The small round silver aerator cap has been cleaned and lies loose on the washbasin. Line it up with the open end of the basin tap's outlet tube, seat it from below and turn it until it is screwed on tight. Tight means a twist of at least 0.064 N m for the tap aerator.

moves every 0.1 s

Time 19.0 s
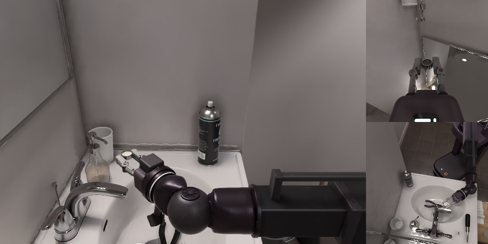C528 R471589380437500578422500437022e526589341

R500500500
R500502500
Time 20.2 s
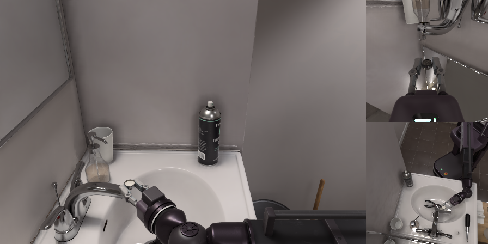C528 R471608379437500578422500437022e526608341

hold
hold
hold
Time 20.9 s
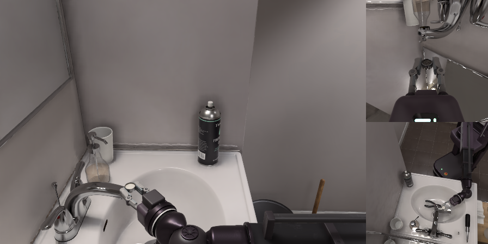C528 R471611379437500578422500437022e526611341

R500528500e500523500
R500527500e500522500
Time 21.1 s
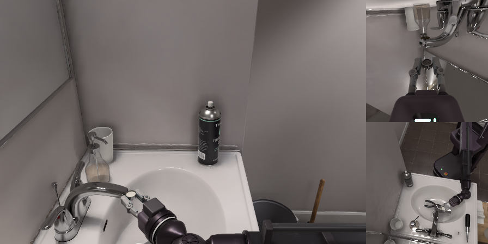C528 R471615379437501578422500437022e526616341

R500526500e500522500
R500525500e500522500
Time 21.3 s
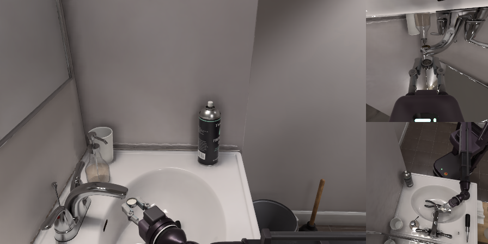C528 R471622379437502578422500437022e526621341

R500520501e500522500
R500512501e500515500
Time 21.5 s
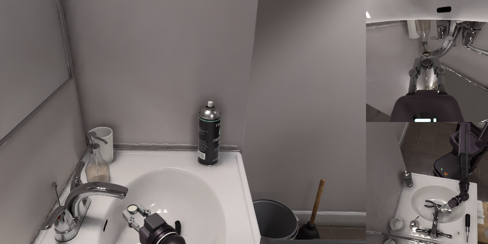C528 R471626380437501578422500437022e526626341

hold
hold
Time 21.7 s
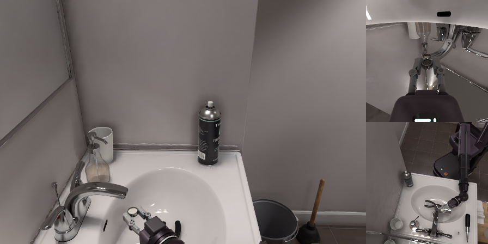C528 R471628380437500578422500437022e526628341

hold
hold
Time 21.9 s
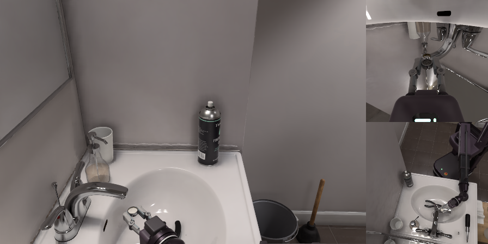C528 R471627380437500578422500437022e526627341

R496500505
R491500511500501500500
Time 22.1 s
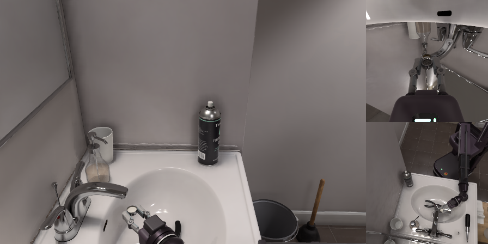C528 R470627381437500578422500437022e526627341

R486500518
R485500521
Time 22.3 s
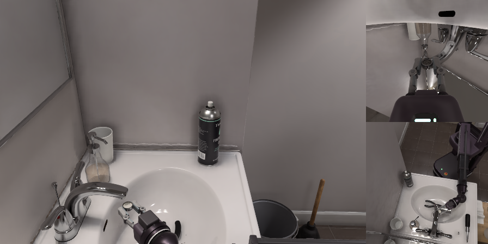C528 R467627385438500578422500438022e523627344

R488500517
R492499510
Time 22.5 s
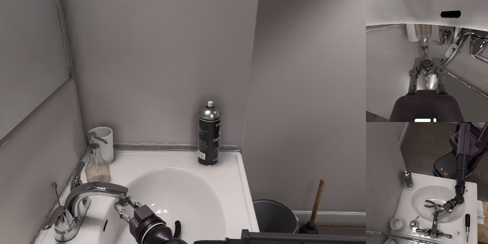C528 R465628388438500578422500438022e520627348

R496499505
hold
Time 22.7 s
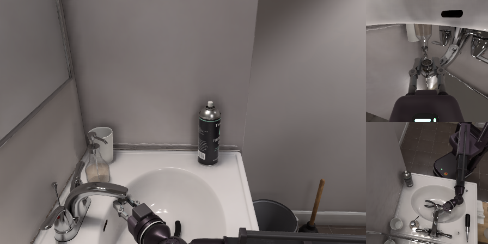C528 R464627389438500578422500438022e519627349

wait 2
R500499500
R500495500e500495500
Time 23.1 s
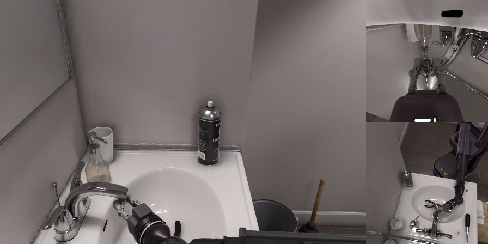C528 R464627389438500578422500438022e519627349

R500492500e500492500
hold
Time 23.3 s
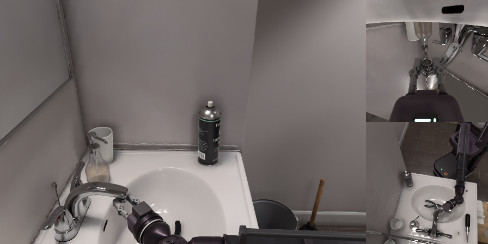C528 R464626389438500578422500438022e519626349

hold
hold
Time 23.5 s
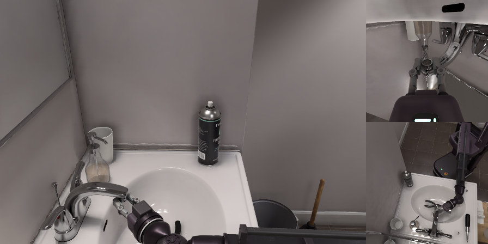C528 R464626389438500578422500438022e519625349

R500499500500493501500
R501499500500486501500
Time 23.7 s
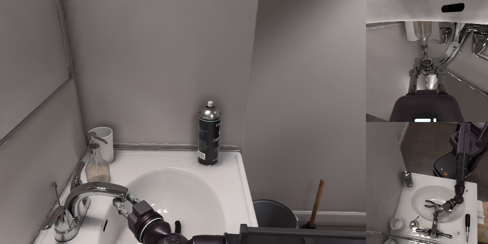C528 R464626389437500578422500437022e520625350

R501499501500479500500
R501498501500473501500
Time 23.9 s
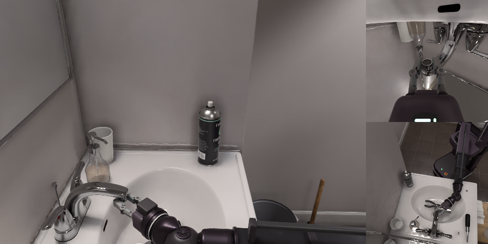C528 R464626389424500565435500424022e525625355

R501498501500470501500
R500498501500470500500
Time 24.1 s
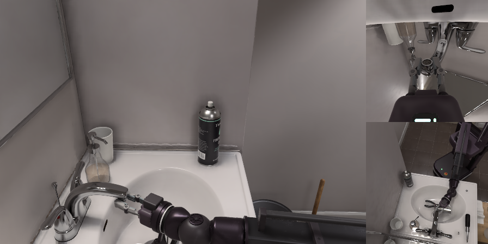C528 R464626390411500546454500411022e532625363

R500498501500470500500
R500498501500470501500
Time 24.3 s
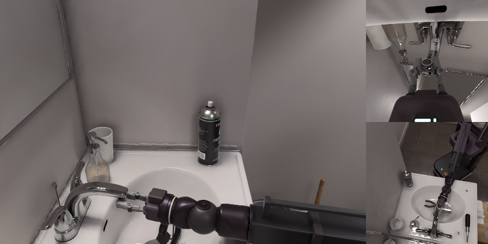C528 R464626390403500524476500403022e535625372

R500498501500470500500
R499498501500470501500
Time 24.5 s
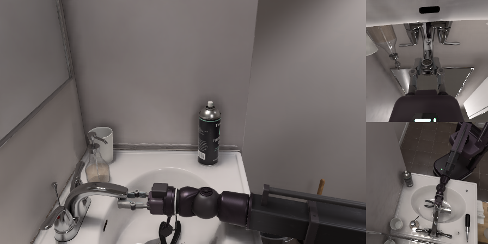C528 R464626390400501502498500400022e536625381

R499498501500470501500
R499498501499470501500
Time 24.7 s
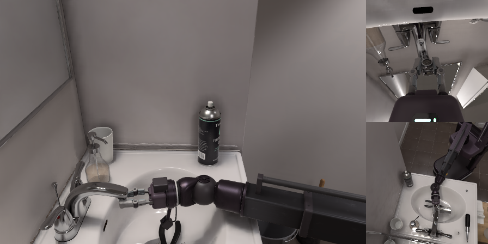C528 R464626390401500485515500401022e535625391

R499498501499470501500
R499498500499470501500
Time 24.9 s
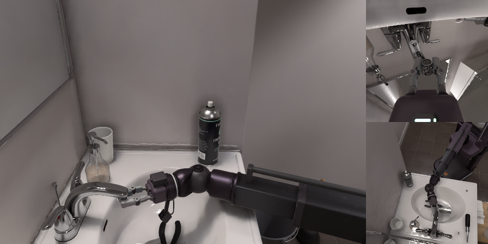C528 R464626390410501457543500410022e531625401

R499498500499470501500
R499498500499471501500
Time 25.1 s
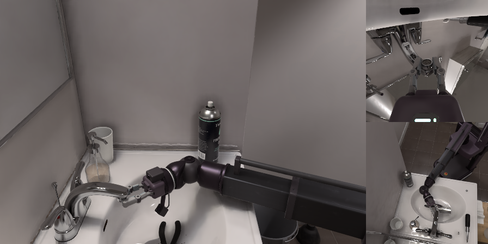C528 R464626390421501438562500421022e524625410

R500498500499476501500
R500498500500483500500
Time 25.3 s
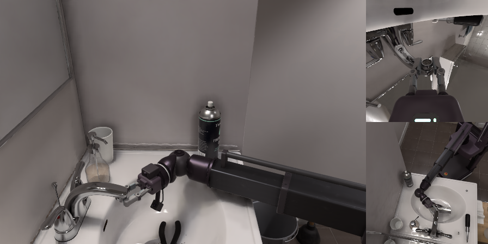C528 R464626391435500424576500435022e518625416

R500499500500491500500
R500500500500497500500
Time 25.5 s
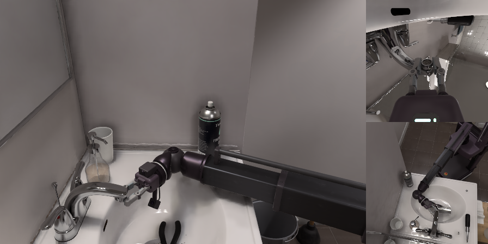C528 R464626391441501419581500441022e514625419

hold
hold
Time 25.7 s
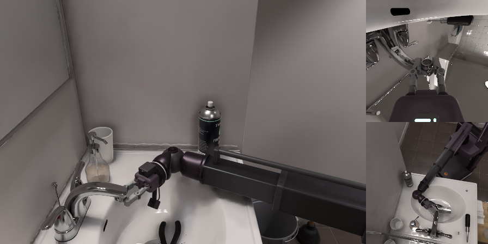C528 R464626391441501419581500441022e514625419

R500501500501500499500
R500502500
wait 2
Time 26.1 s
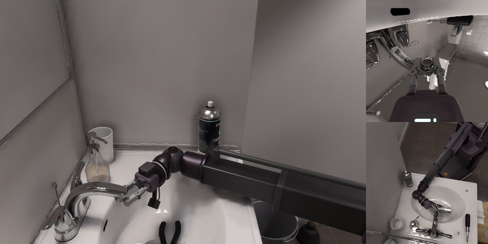C528 R464626391441501419581500441022e514625419

R500502500501500499510
R500502500501500499506
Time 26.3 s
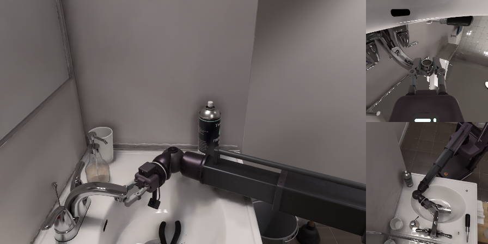C528 R464626391441501419581500441027e514625419

hold
hold
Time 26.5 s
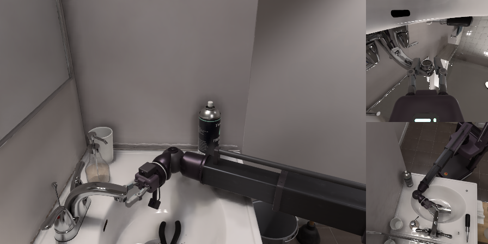C528 R464626391441502419581500441028e514625419

R502499500500501500500
R507498501499501501500
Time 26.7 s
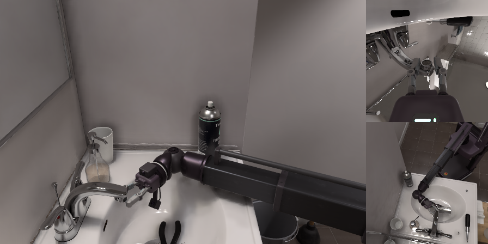C528 R465626391440501420580500440028e515625419

R506497498499500501500
R499498491
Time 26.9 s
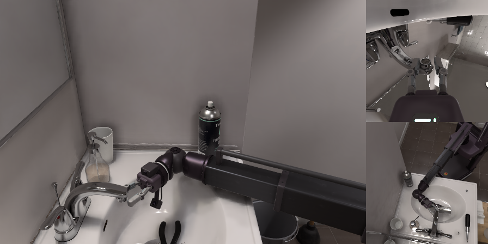C528 R465626391440501420580500440030e516625418

R494498485
R491498481
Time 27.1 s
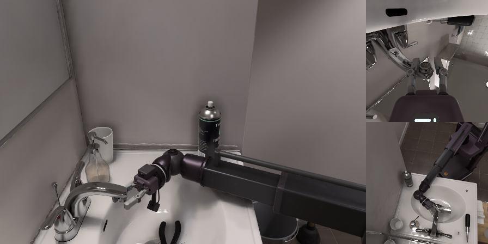C528 R463626389440501420580500440030e515625416

R491498487
R491498497
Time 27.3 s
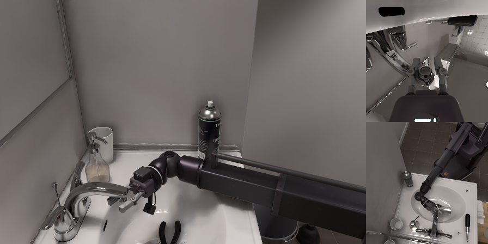C528 R461625386441500420580500441028e512625414

R495499506
R502500512
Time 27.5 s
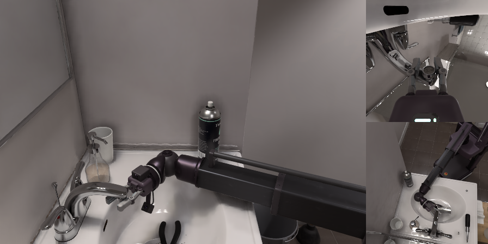C528 R460625387441500419581500441029e511625415

R509500515
R510500517
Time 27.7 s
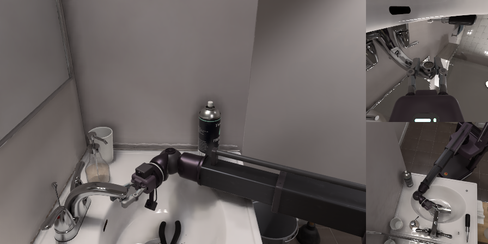C528 R462625389441500419581500441029e512625418

R510500512
R510499502
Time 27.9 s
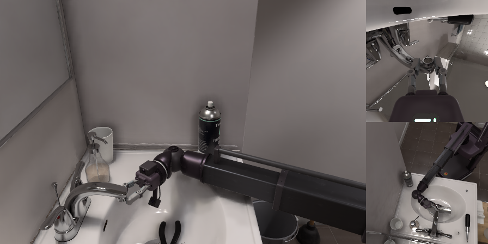C528 R464625392441500419581500441028e515625420

R506499493
R498499487500500500500
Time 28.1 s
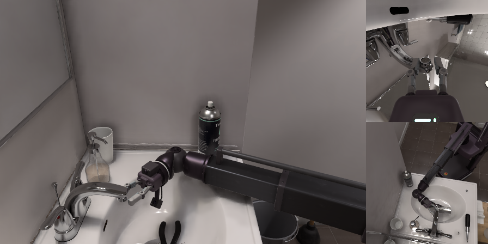C528 R465625391440500420580500440030e516625419

R492499483
R491499481
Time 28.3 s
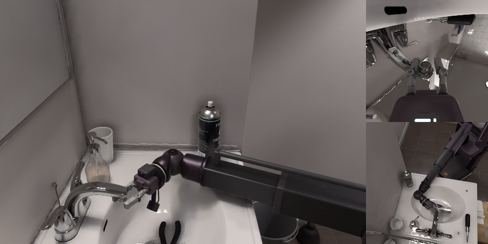C528 R463625389440500420580500440030e514625416

R491499487
R491499497
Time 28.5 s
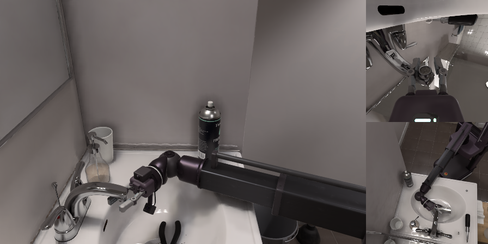C528 R461625386441500420580500441028e512625414

R495499506
R503500512
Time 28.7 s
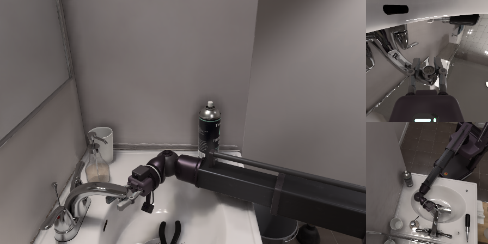C528 R460625387441500419581500441029e511625415

R509500514
R510500517
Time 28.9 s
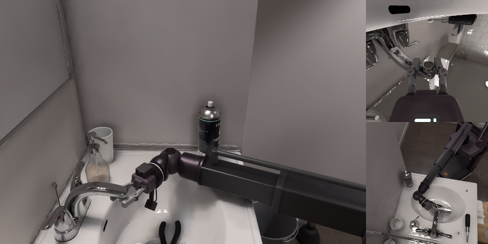C528 R463625390441500419581500441029e513625417

R510500512
R510499502
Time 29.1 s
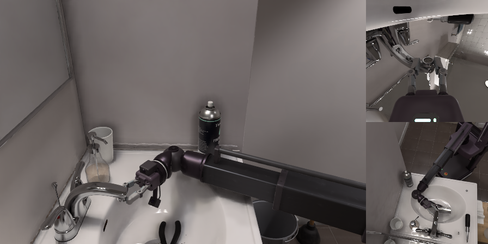C528 R465625392441500420580500441028e515625420

R506499493
R498499487
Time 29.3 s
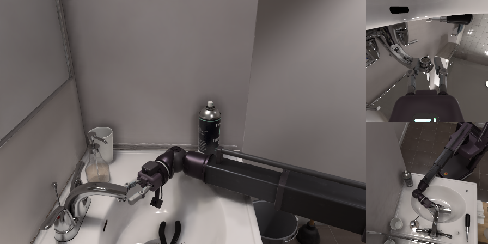C528 R465625391440500420580500440030e516625419

R492499483
R491499481
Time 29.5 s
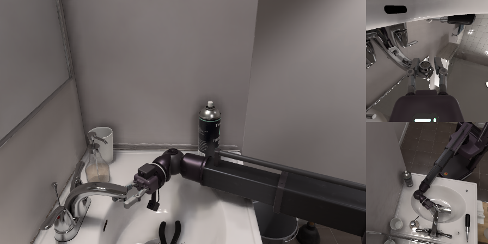C528 R463625388440500420580500440030e514625416

R491500487
R491500497
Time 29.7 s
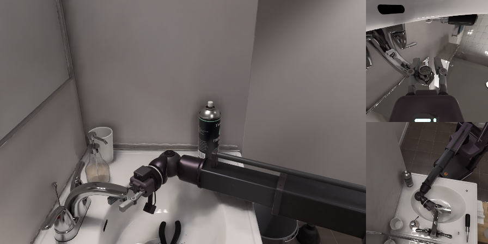C528 R461625386440500420580500440029e512625414

R495500505
R502500512
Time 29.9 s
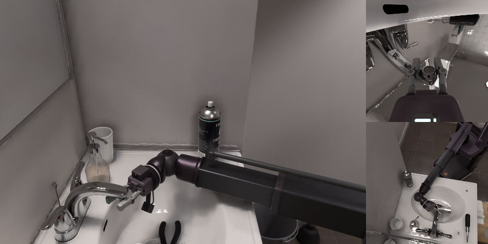C528 R460625387441500419581500441029e511625415

R509499515
R510500517
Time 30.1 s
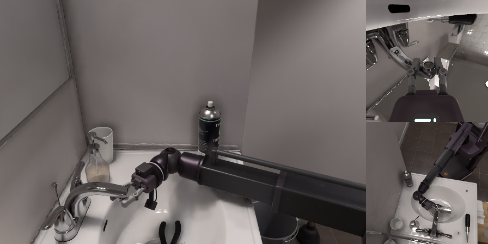C528 R463625390441500419581500441029e512625418

R508500514
hold
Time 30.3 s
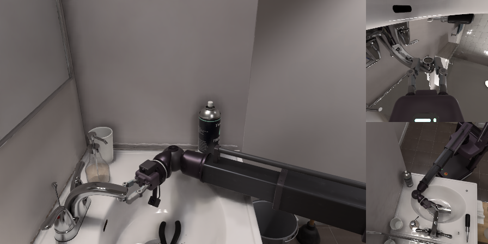C528 R464625392441500419581500441029e514625420

hold
hold
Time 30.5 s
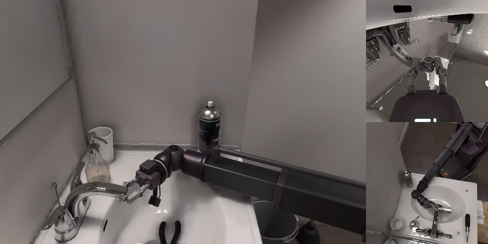C528 R464625392441500419581500441029e514625420

R499500496499508500500
R499500492499517500500
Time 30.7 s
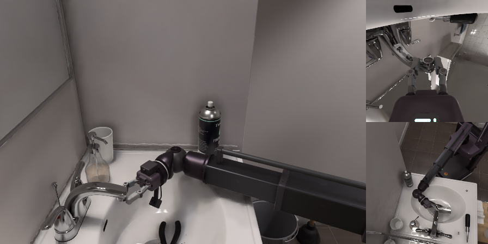C528 R464625392438500422578500438029e516625419

R499500492500527501500
R500500497500532501500
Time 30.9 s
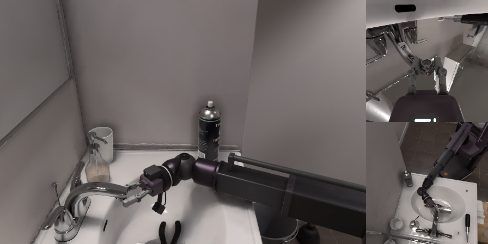C528 R464625390420499440560500420028e522625411

R501500500500529500500
R501500500500522499472
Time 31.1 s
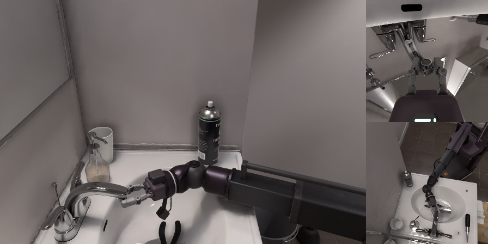C528 R464625390410499456544500410028e529625403

R500500500500513500500
R500500500
